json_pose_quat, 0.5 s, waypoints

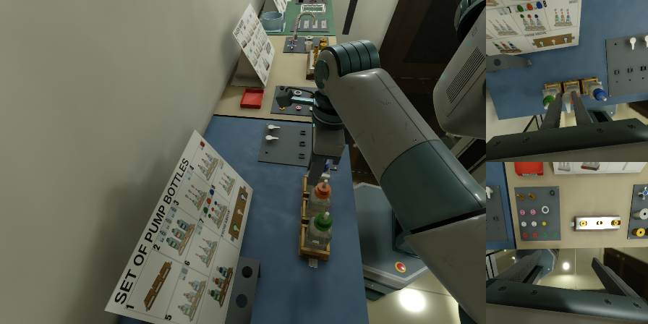R 440 -381 277, 0 0 -100, 0 -100 0, 128. L 432 398 226, 1 0 -100, 17 -99 0, 25. Base. Camera 441 742 662, 28 -58 -77, -93 -36 -7
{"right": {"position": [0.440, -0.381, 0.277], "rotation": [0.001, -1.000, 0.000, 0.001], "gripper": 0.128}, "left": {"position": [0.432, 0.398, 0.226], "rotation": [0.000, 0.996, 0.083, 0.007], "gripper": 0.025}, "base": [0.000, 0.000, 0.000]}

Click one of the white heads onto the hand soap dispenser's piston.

{"right": {"position": [0.439, -0.381, 0.277]}, "left": {"position": [0.380, 0.462, 0.234], "rotation": [-0.002, 0.997, 0.083, 0.003], "gripper": 0.015}}
